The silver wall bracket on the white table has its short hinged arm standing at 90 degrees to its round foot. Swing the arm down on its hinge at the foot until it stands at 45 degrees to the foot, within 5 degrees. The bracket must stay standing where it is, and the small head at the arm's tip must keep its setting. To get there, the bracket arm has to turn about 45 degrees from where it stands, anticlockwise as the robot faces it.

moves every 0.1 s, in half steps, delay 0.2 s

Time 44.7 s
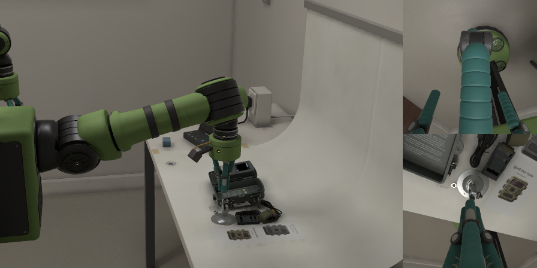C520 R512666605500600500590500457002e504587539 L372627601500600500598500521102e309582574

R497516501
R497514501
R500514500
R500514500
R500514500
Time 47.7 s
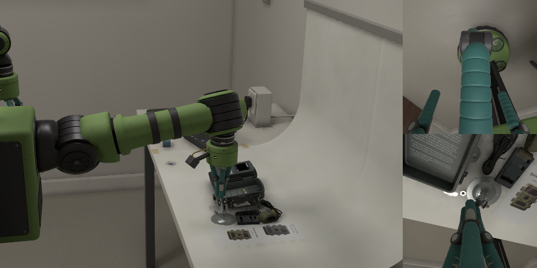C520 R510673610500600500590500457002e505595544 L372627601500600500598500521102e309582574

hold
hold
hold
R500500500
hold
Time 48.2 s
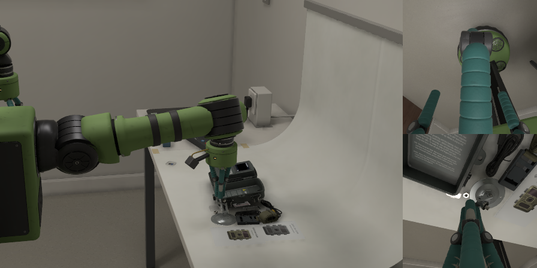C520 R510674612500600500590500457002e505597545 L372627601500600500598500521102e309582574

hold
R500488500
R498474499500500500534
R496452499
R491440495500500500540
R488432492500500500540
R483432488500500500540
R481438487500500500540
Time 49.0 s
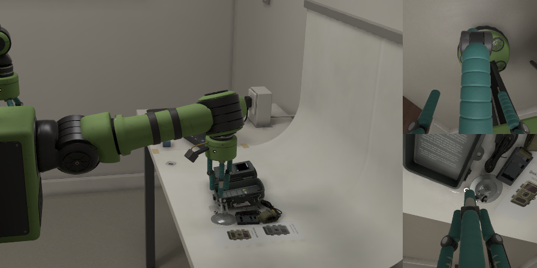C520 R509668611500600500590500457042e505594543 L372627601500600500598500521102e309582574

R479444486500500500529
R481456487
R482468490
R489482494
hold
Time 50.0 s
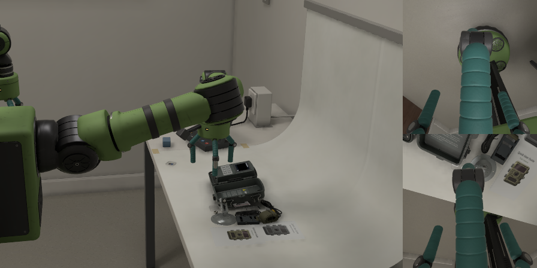C520 R504653608500600500590500457102e504586539 L372627601500600500598500521102e309582574

hold
hold
hold
hold
hold
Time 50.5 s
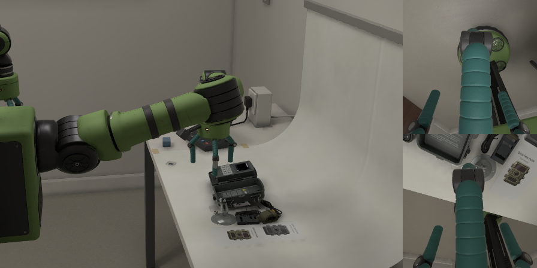C520 R504653608500600500590500457102e504586539 L372627601500600500598500521102e309582574

done
